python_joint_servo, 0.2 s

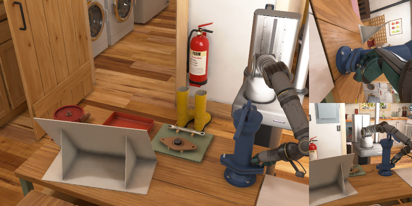R joints -15 65 23 58 120 -103 -75, 503 91 78, -41 -31 -86, 35 -92 17, 5, tips 13 26 90, 15 50 92, 5 36 62. Torso joints 565. Base. Camera 1649 198 1035, -77 -36 -53, -41 91 -2
arm.servo_j([-0.267, 1.131, 0.407, 1.015, 2.102, -1.805, -1.314])
arm.gripper.move(0.005)
arm.move_thumb(0.013, 0.026, 0.090)
arm.move_index(0.015, 0.050, 0.092)
arm.move_middle(0.005, 0.036, 0.062)
torso.move(0.565)
base.move(0.000, 0.000, 0.000)

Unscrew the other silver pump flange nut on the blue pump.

arm.servo_j([-0.287, 1.199, 0.390, 0.897, 2.119, -1.880, -1.322])
arm.gripper.move(0.001)
arm.move_thumb(0.015, 0.030, 0.088)
arm.move_index(0.016, 0.047, 0.089)
arm.move_middle(0.005, 0.036, 0.060)
